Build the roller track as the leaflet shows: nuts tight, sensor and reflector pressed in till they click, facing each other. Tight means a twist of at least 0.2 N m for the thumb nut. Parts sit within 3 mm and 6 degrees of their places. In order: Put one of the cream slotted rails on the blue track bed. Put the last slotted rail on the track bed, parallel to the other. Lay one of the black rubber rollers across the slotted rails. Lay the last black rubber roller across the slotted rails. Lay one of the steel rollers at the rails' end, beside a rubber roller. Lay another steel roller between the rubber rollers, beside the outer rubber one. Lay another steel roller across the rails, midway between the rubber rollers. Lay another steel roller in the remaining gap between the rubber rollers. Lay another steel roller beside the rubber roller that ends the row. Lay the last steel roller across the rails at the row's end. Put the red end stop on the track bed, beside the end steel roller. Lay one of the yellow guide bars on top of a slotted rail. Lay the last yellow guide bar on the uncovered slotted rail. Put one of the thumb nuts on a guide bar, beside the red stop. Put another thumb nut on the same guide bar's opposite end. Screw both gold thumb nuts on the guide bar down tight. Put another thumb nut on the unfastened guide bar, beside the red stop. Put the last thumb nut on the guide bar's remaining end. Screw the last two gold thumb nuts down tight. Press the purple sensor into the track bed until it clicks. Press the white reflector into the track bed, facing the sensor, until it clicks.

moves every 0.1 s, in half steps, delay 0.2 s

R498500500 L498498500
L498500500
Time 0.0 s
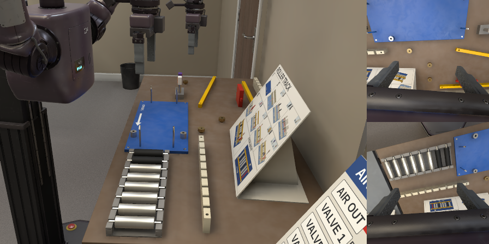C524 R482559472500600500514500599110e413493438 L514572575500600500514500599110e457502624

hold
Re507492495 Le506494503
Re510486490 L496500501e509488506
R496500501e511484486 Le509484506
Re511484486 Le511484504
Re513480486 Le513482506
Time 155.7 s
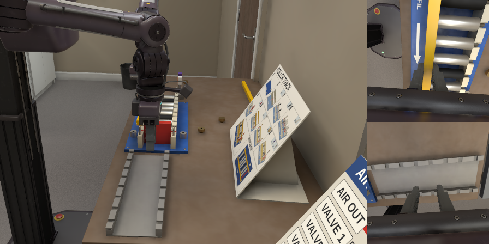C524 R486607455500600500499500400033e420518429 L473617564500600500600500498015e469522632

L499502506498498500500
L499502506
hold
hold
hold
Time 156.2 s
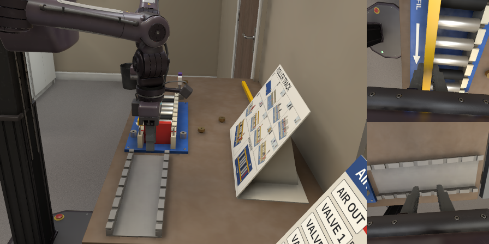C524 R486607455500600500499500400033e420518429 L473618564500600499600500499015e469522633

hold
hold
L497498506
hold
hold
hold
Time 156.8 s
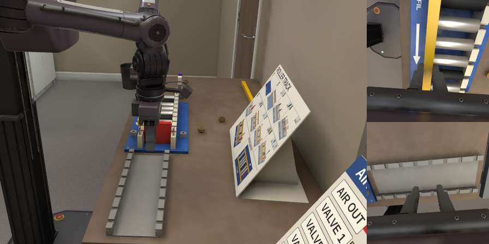C524 R486607455500600500499500400033e420518429 L473618565500600499600500499015e469522633

hold
L496498499
hold
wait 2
L497502504500502502500
L498504502501502504500
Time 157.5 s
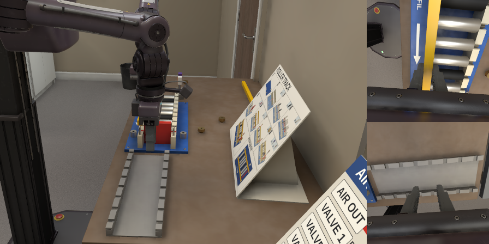C524 R486607455500600500499500400033e420518429 L473618564500600500600500499015e469522633

L500506502501500506500
L500508502
L498508502
L496508501
L496506501
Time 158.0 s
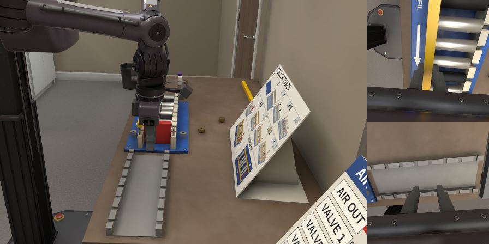C524 R486607455500600500499500400033e420518429 L473620565497600501600503499015e469523632

hold
hold
L498492502
L498486502496500497500
L498482502497500493500
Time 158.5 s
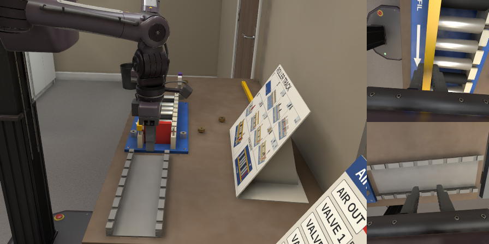C524 R486607455500600500499500400033e420518429 L473620565497600501600503499015e469524632

L498482502499500494500
L498488502
hold
hold
hold
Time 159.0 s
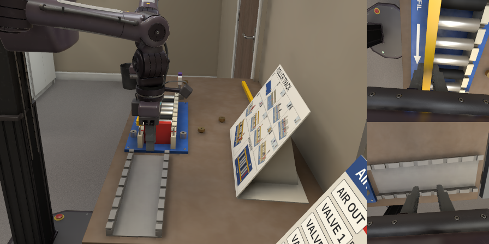C524 R486607455500600500499500400033e420518429 L473617564500600500600500498015e469522633

L500504502498500502500
L500510502495500505500
L497510504
L497508504497498504500
L498508500
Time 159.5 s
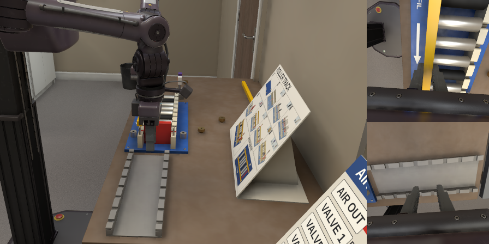C524 R486607455500600500499500400033e420518429 L473619565497600498600503498015e468523634

L498512500
L498510502
L498502502
hold
hold
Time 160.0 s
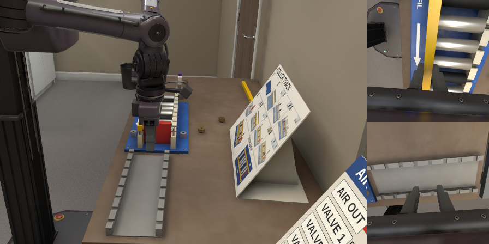C524 R486607455500600500499500400033e420518429 L473621565496600498600504499015e468524634

L498492502496500497500
L498484502497500495500
L498480502499500496500
L498482502501500496500
L498490502
hold
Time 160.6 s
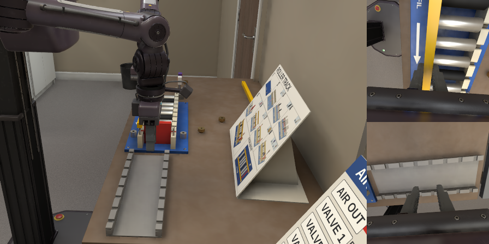C524 R486607455500600500499500400033e420518429 L473618565499600497600501499015e468523635

hold
hold
L498504502496500501500
L498510502493500505500
L497510504495500505500
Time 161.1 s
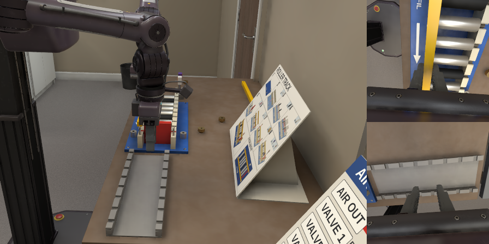C524 R486607455500600500499500400033e420518429 L473618564499600496600501499015e468523636

L498508502497500504500
L498510502
L500510502
hold
hold
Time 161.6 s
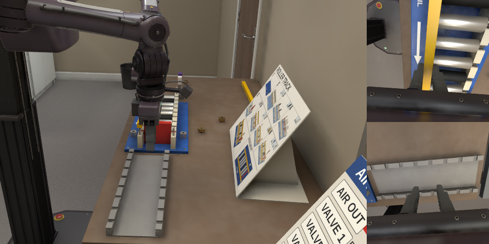C524 R486607455500600500499500400033e420518429 L473621565496600494600504499015e467525637

hold
L500502502
L500506502
L500512502
L500514500
L500508500
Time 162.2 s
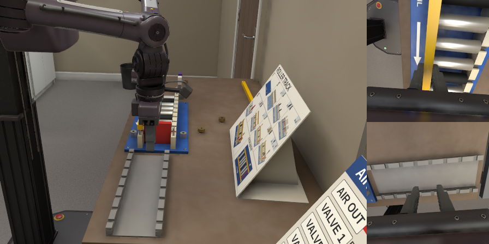C524 R486607455500600500499500400033e420518429 L473623565496600494600504499015e467526637

hold
hold
L500506502499500496500
L500512502499500494500e501502496
L499516504499500494500e501502494
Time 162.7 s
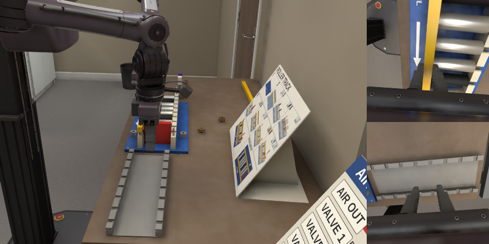C524 R486607455500600500499500400033e420518429 L473625564497600494600503499015e467528637

L498514502
L498508502
hold
hold
L497504504500500500511
hold
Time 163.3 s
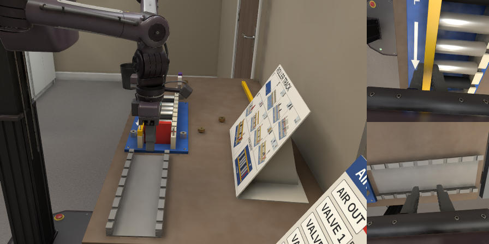C524 R486607455500600500499500400033e420518429 L473627564500600494600500499015e468528636

hold
L498502502
hold
hold
L497486504
L497468504
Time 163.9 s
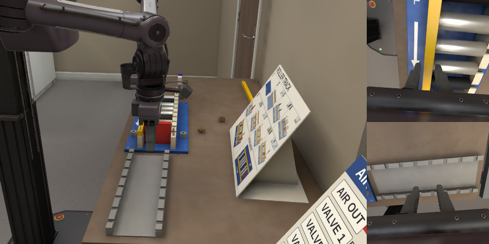C524 R486607455500600500499500400033e420518429 L473628564500600494600500499026e468528636

L498452502
L498450502500500500507
L498478502
L498508502
L498514502
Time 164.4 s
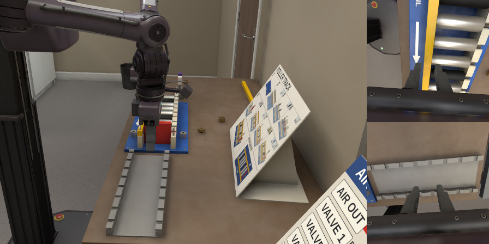C524 R486607455500600500499500400033e420518429 L473618564500600494600499499026e467524637

hold
hold
hold
hold
hold
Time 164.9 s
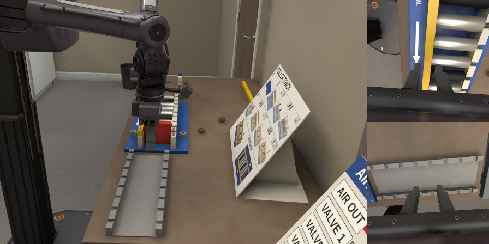C524 R486607455500600500499500400033e420518429 L473620564500600494600500499033e467525637

hold
B502500500
B507501500
B515502500
B524503500
B532504501
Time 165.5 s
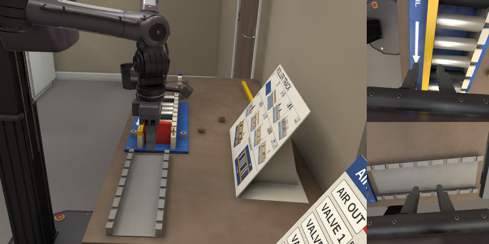C524 R488607455500600500499500400033e424518429 L474620565500600494600499499033e470525637

B537505501
B542505501
B545505500
B546505500
B546506501
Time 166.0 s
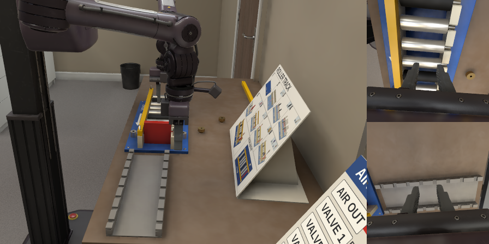C524 R508607458500600500499500400033e445518432 L495621567500600494600500499033e491525640

B544505501
B541505501
B537504501
B531504500
B524503500
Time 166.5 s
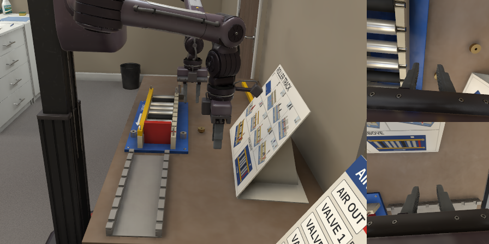C524 R533607461500600500500500400033e469518434 L519620570500600494600500500033e515525643

B516502500
B508501500
hold
hold
hold
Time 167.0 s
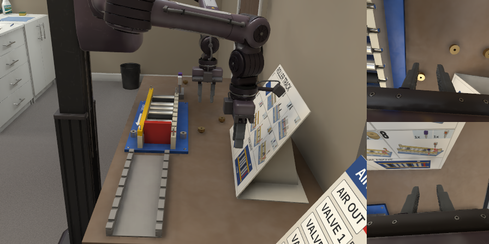C524 R543607462500600500500500400033e476518435 L529620571500600494600500500033e523525644

hold
hold
hold
hold
hold
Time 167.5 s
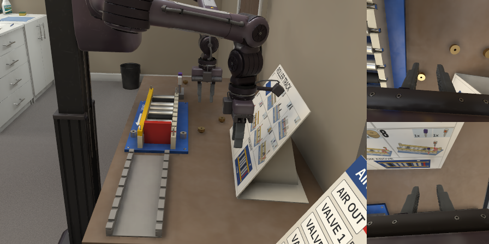C524 R542607462500600500500500400033e477518435 L529620571500600494600500500033e523525644

L512500523
L531504544
L547508564502500500500
L559510576
L562510583
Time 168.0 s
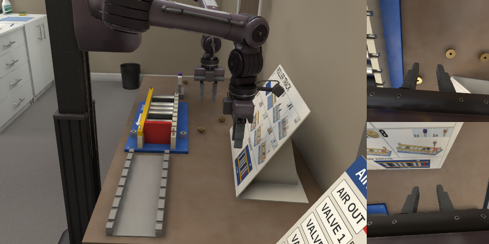C524 R542607462500600500500500400033e477518435 L533621577500600494600500499033e520524650

L560510582502500500500
L560508582e487492524
L561508580502500498500e491490517
L563510581e494498513
L562510583502498498500e497500508
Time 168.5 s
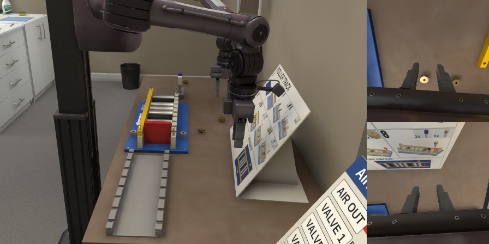C524 R542607462500600500500500400033e477518435 L551624599500600496600500499033e515522659

L560510582e499504504
L560508582502500500500e505502493
L560510582
L561510580502500498500
R498500502 L559510580
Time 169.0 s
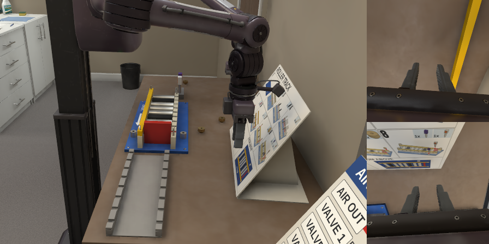C524 R542607462500600500500500400033e477517435 L569627622499600498600501500033e515522660

L557506576502500498500
L546506561
L531504542
L514500523
hold
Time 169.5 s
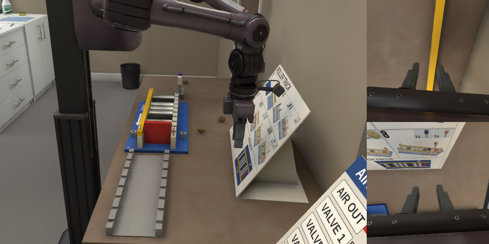C524 R542607462500600500500500400033e477518435 L584630641500600499600500500033e518526653

hold
hold
hold
Re506512503 L498516500e506522489
L496532499
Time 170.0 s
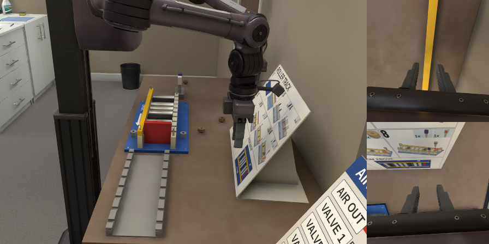C524 R542607462500600500500500400033e477518435 L585630643500600499600500500033e518526653

L496538501502500500500
L498534500
L494532499
L496526501
L498514502
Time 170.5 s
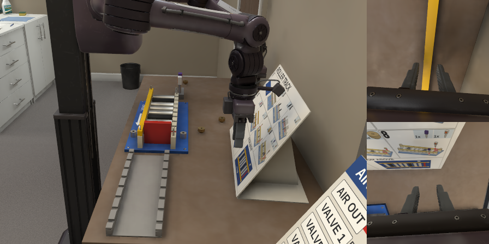C524 R542607462500600500500500400033e476519435 L585639642500600500600500500033e519533650

L496504501
hold
hold
hold
L496498501500500500467
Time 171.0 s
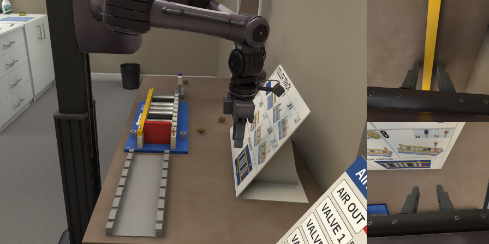C524 R542607462500600500500500400033e476519435 L585641642500600500600500500033e520535649

hold
hold
hold
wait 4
L498484502
L498466502
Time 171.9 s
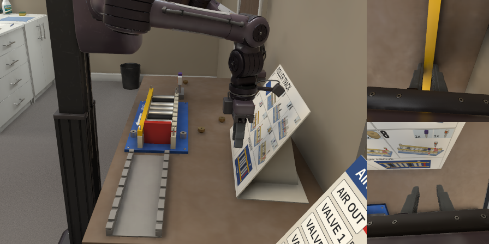C524 R542607462500600500500500400033e476519435 L585641642500600500600500500015e520535649

L498450502
L494444501
L496452501
L496466501
L496482499
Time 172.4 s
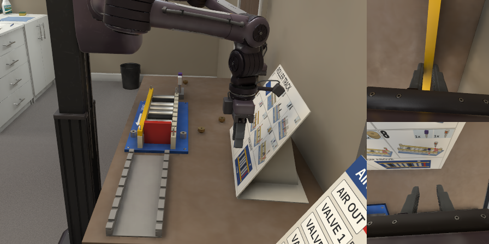C524 R542607462500600500500500400033e476519435 L585631643500600501600500500015e518527653

hold
hold
B499500500
B491500500
B476500500
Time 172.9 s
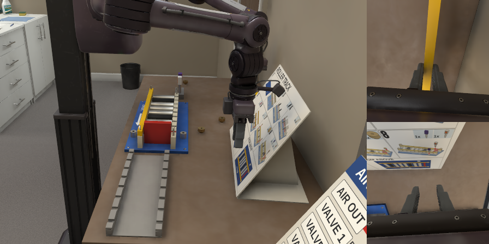C524 R542607462500600500500500400033e476519435 L585628642500600500600500500015e518526654

B461499500
B452499499
B449499499
B454500500
B466500500
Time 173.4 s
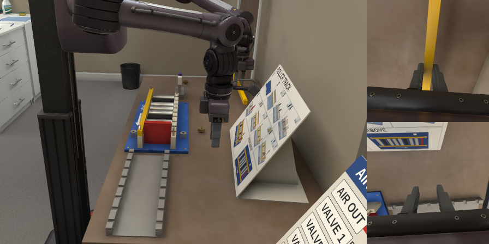C524 R520606461500600500499500400033e454519434 L564627642500600500600500500015e497526655

B482500500
hold
hold
hold
hold
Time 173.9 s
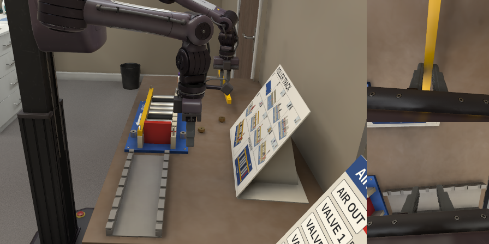C524 R513607462500600500499500400033e447519435 L556628642500600500600500500015e488527652

hold
hold
hold
hold
hold
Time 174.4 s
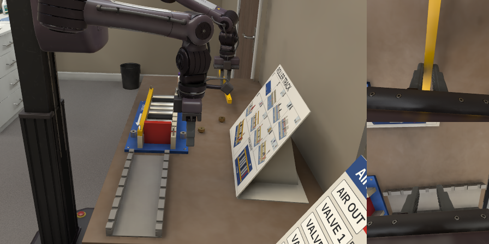C524 R511606462500600500499500400033e446519435 L554627642500600500600500500015e488526654

L498498502
L486494489
L471490468
L458486443
L445484425
